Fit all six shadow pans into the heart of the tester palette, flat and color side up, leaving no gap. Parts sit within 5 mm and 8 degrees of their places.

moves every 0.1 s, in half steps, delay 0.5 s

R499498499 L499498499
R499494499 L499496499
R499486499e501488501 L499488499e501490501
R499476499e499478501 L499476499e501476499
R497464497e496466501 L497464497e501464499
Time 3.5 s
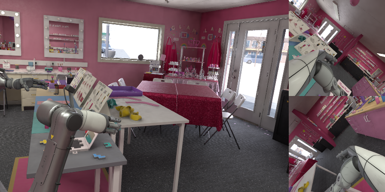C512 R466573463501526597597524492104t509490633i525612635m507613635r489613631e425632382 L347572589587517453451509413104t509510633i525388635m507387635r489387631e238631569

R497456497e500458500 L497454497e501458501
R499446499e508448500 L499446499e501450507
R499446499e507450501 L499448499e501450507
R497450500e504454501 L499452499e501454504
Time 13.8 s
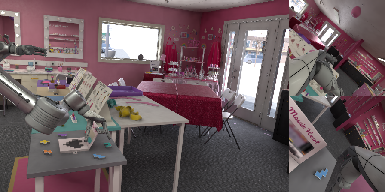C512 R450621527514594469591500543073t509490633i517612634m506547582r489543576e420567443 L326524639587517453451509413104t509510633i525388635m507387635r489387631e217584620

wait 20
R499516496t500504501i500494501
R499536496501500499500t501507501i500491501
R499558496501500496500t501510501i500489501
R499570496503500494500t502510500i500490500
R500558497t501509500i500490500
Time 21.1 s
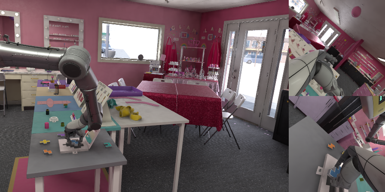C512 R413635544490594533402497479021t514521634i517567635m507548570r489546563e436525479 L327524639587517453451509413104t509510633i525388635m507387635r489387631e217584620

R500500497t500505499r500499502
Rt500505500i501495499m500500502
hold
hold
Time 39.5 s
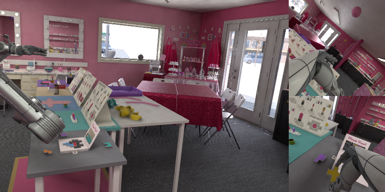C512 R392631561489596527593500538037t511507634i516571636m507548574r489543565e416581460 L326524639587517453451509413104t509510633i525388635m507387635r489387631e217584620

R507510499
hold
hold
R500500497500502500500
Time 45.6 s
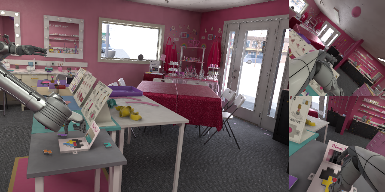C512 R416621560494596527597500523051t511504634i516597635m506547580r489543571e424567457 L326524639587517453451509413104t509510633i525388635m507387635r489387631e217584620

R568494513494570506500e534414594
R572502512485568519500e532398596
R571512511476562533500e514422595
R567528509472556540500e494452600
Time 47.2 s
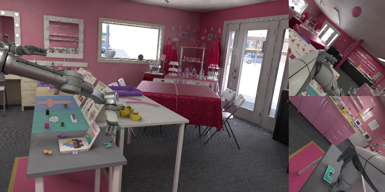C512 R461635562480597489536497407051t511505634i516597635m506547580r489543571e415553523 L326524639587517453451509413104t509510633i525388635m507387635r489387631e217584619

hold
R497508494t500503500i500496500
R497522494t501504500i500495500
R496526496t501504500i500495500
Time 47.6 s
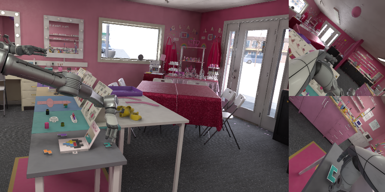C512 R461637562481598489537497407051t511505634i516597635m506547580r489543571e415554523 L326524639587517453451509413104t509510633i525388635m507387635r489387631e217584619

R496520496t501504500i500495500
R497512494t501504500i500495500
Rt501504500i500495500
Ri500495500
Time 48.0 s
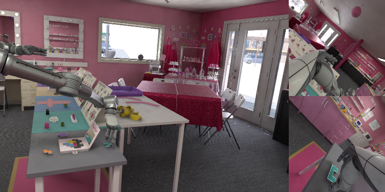C512 R461640562481598489537497407046t512508634i516593635m506547580r489543571e413556524 L326524639587517453451509413104t509510633i525388635m507387635r489387631e217584619

Rt501503500i500495500
Ri500495500
Ri500495500
Rt501503500i500495500
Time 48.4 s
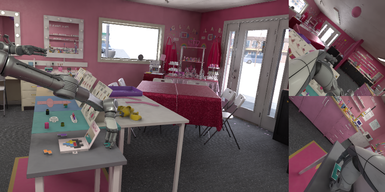C512 R461643562481598489537497407039t512511634i516588635m506547580r489543571e409558527 L326524639587517453451509413104t509510633i525388635m507387635r489387631e217584619

Rt501503500i500495500
R498494490t500499500i500499500
R500482486t500504500i500496499m500500499
R508474469500494500500t500507500i500493499m500500497r500500497
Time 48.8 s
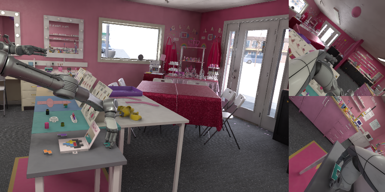C512 R461643562481598490537497407035t512513634i516581635m506547580r489543571e409558527 L326524639587517453451509413104t509510633i525388635m507387635r489387631e217584619

R518470439499482501500t500508500m500500496
R522470409499470501500t501508499i501493499r500500497
R516472390501456501500t500508499m500500497r500500497e576448359
R497476391501444501500t500508499i501492499m500500497r500500497
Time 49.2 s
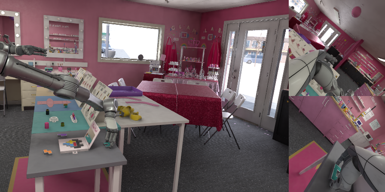C512 R461641561481598489538497407034t512513634i516579635m506547580r489543571e412557524 L326524639587517453451509413104t509510633i525388635m507387635r489387631e217584619

R472478400500434503500t500508500m500500497r500500497
R448482424500428503500t500508500m500500497r500501497
R429486450500426503500
R418490475499424501500t500508500m500501497e505476438
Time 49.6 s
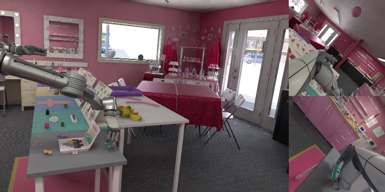C512 R465636545484598485556496417033t513514634i517579635m507547576r489543567e428548499 L326524639587517453451509413104t509510633i525388635m507387635r489387631e217584619

R412494495499424501500t500508499r500502499e502482458
R412496512500424503500e501488473
R415496524500424503500e500494486
R420496533501422501500e500496492
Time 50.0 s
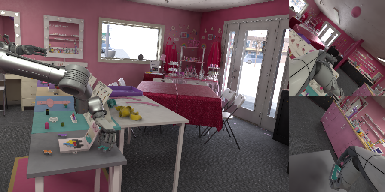C512 R456632528494598479590497456033t513514634i516579635m507547572r489544563e435539473 L326524639587517453451509413104t509510633i525388635m507387635r489387631e217584619

R424498538501422501500e500498497
R433500540501422501500e500498497
R442500542501420501500e500492497
R452500540500418503500e501484487
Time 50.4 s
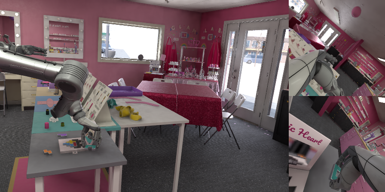C512 R436631531507597479598497518033t513514634i516579635m507548570r489546562e435536466 L326524639587517453451509413104t509510633i525388635m507387635r489387631e217584620

R464502537500418503500e501478487
R475504534501418501500t500508500e501476484
R483506531501418501500t500508500e501476484
R493508530501418501500t500508500e501478487
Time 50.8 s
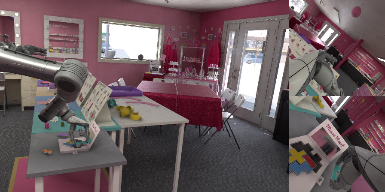C512 R424631539517597485577497563033t513514634i516579635m507548570r489546562e435535465 L326524639587517453451509413104t509510633i525388635m507387635r489387631e217584620

R499508533501420501500t500508499e501484496
R500510534501428501500t500508499e501494507
R499514535500440503500t500508499
R498514531500456503500t500508500
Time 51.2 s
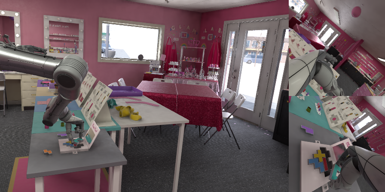C512 R418632547522597495528498596033t513514634i516579635m507548570r489546562e435530463 L326524639587517453451509413104t509510633i525388635m507387635r489387631e217584619

R497512523501476501500t500508500
R497510514501490501500t500508500
R499506504t500508499
R500502500t500508499
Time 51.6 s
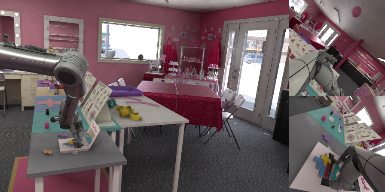C512 R417635555521598508472498596033t513514634i516579635m507548570r489546562e436529465 L326524639587517453451509413104t509510633i525388635m507387635r489387631e217584620

Rt500508499
Rt500508499
Rt500508499
Rt500508500
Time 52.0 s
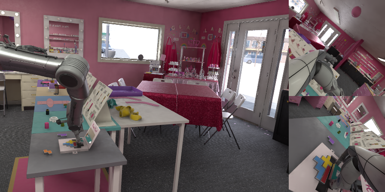C512 R417637558519598509465498594033t513514634i516579635m507548570r489546562e435531467 L326524639587517453451509413104t509510633i525388635m507387635r489387631e217584620

Rt500508500
Rt500508500
Rt500508499
Rt500508499
R499498501500502497500t500508499
R497498506503504494500t500508499
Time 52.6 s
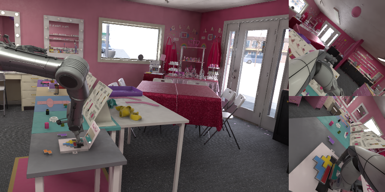C512 R417637558519598510465498594033t513514634i516579635m507548570r489546562e435532467 L326524639587517453451509413104t509510633i525388635m507387635r489387631e217584620

R496500507503504494500t500508500
R497504503501502496500t500508500
R499504499t500508500
R500506497t500508499
R499506499t500508499
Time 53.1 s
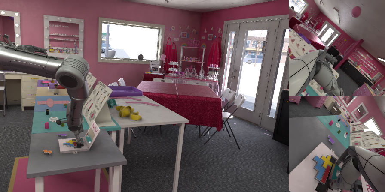C512 R417637559522597510467498594033t513514634i516579635m507548570r489546562e435532468 L326524639587517453451509413104t509510633i525388635m507387635r489387631e217584620

R497504497t500508499
R497502497t500508499
Rt500508499
R497502497t500508500
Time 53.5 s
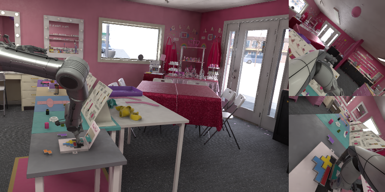C512 R417639559523597510467498594033t513514634i516579635m507548570r489546562e435533468 L326524639587517453451509413104t509510633i525388635m507387635r489387631e217584620

R499506496t500508500
R500506497t500508500
R500506500t500508499
R499504499t500508499
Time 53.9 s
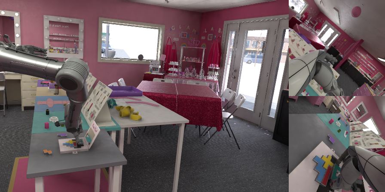C512 R417639559523597510467498594033t513514634i516579635m507548570r489546562e435534468 L326524639587517453451509413104t509510633i525388635m507387635r489387631e217584620

R499502499t500508499
R499500499t500508499
Rt500508500
Rt500508500
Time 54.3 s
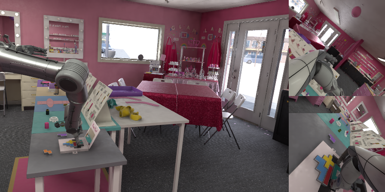C512 R417641559523597510467498594033t513514634i516579635m507548570r489546562e435536468 L326524639587517453451509413104t509510633i525388635m507387635r489387631e217584620

Rt500508500
Rt500508499i501493499
Rt500504500i501496500
Rt500499500i499500500
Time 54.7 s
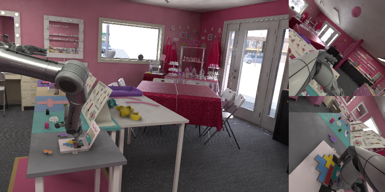C512 R417641559523597510467498594033t513514634i516579635m507548570r489546562e435536468 L326524639587517453451509413104t509510633i525388635m507387635r489387631e217584620

Ri499500500
Rt500499500i500501500
hold
Rt500499500i501501500
Rt499496500i500505500m500500501
Ri500508500m500499505r500498504
Rt500499500m500500507r500499506
Rt500501500m500500507r500499506
Rt501503500m500500505r500499505
Rm500500503
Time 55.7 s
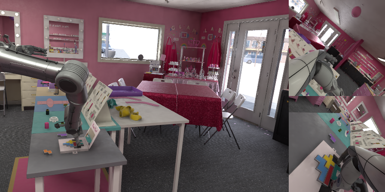C512 R417641559523597510467498594036t512512634i517581636m507548570r489546562e435536468 L326524639587517453451509413104t509510633i525388635m507387635r489387631e217584620

Rt501503500m500500502
Ri499502499r500500501
hold
R499488499t500500499i500501500
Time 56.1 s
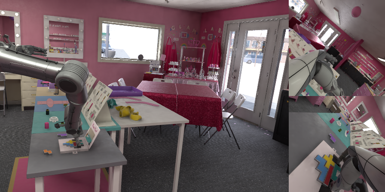C512 R417641559523597510467498594041t512510634i517587636m507547577r489544568e435536468 L326524639587517453451509413104t509510633i525388635m507387635r489387631e217584620

R497470497i501498501
R487452482501498499500t500504500i501493500m500500498r500500498
R470438456506494494500t500505500i500492499m500500496r500500497
R448442433507490493500t500500501i499502500m500500501r500500501e496464438
R431466410507486493500t500498500m500500502r500500502e491482427
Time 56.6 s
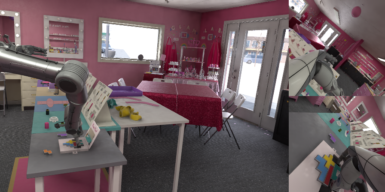C512 R417641559523597510467498594039t512513634i516588635m507547580r489544571e435536468 L326524639587517453451509413104t509510633i525388635m507387635r489387631e217584620

R420496405503482497500e488502432
R411522410499482501500i500502500e488522455
R410536426496486504500
R415536444496492504500
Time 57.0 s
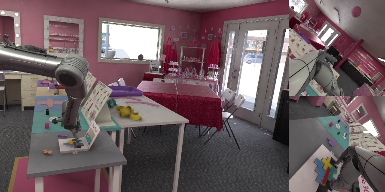C512 R412630554526596514464496593032t513516634i517582635m507547577r489544569e435527459 L326524639587517453451509413104t509510633i525388635m507387635r489387631e217584620

R432528464
R455522481
R477516492
hold
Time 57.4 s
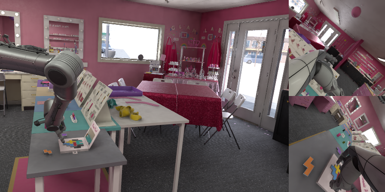C512 R393632533525595518453496588037t513514634i516588636m507547580r489544571e433530448 L326524639587517453451509413104t509510633i525388635m507387635r489387631e217584619

R497500497
hold
hold
R499514499t500503500i500497500
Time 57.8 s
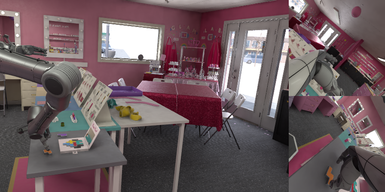C512 R383637529524596517452496588038t513514634i516588636m507547580r489544571e432538449 L326524639587517453451509413104t509510633i525388635m507387635r489387631e217584619

R497528500500498500500t501504500i501495500
R499528499i500495500
R500520497t500502500i500495500e500512511
Rt500502500i500495500e502504510
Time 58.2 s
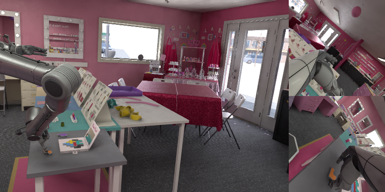C512 R382637528524596517452496587038t513514634i516588636m507547580r489544571e432538448 L326524639587517453451509413104t509510633i525388635m507387635r489387631e217584619

Rt500502500i500494500
Rt501503500i500494500
Rt501504500i500494500
Ri500494500
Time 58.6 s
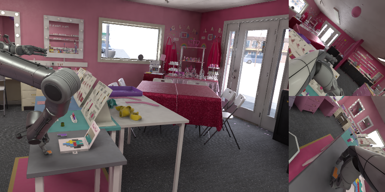C512 R382643528523596517451496587031t513517634i516583636m507547580r489544571e431542450 L326524639587517453451509413104t509510633i525388635m507387635r489387631e217584620

Rt501505500i500494499
Rt501505500i500494499
Rt501505500i500495500
Rt501505500
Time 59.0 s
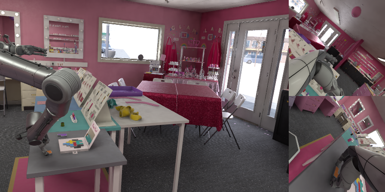C512 R382643528524596517451496587027t513518634i516576636m507547580r489544571e432542450 L326524639587517453451509413104t509510633i525388635m507387635r489387631e217584620

R500500500t500504500i500499500
R503490500t501508499i501495498m500500498r500500498
R513476501500498500500t501508499m500500496r500500497
R541466507500490500500t501508499i501493498r500500497
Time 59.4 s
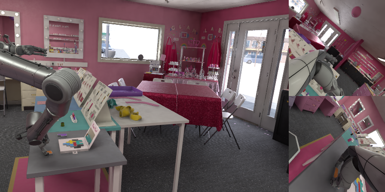C512 R382643528524596517451497587022t514520634i517570635m507547580r489544571e432542450 L326524639587517453451509413104t509510633i525388635m507387635r489387631e217584620

R568460513500476500500t500506499i500495499m500500497r500500497
R578462523500454500500t500506499m500500497r500500497
R574466527500436500500r500501497
R565474519499426501500t500506499i500493498m500500498
